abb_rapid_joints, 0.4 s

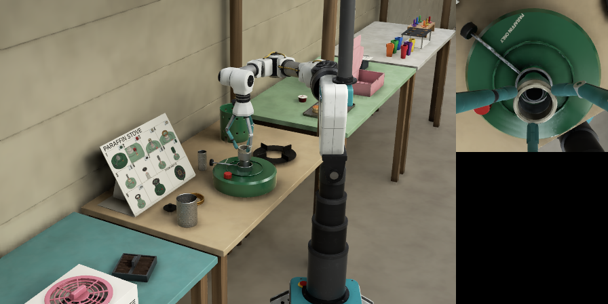R joints 74 62 -73 127 -95 97 63, 356 -201 171, -1 0 -100, -100 0 1, 50, tips 0 -27 199, 28 17 199, -29 18 199. Torso joints 389. Base. Camera 224 2325 1288, 7 -91 -41, -100 -7 -1
MoveAbsJ [74.1,61.8,-72.7,126.6,-94.8,97.0,63.4], vmax, fine, tool0;
g_MoveTo 50.1;
Set_thumb [0.0,-27.3,198.5];
Set_index [28.4,17.4,199.3];
Set_middle [-28.6,17.7,199.2];
Set_torso [388.8];
Set_base [0.0,0.0,0.0];

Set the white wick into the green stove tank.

MoveAbsJ [69.9,62.0,-74.8,126.1,-99.8,93.3,62.5], vmax, fine, tool0;
g_MoveTo 34.9;
Set_thumb [0.0,-23.8,198.0];
Set_index [15.0,14.2,196.3];
Set_middle [-15.2,14.6,196.2];
Set_base [0.0,-0.1,0.0];
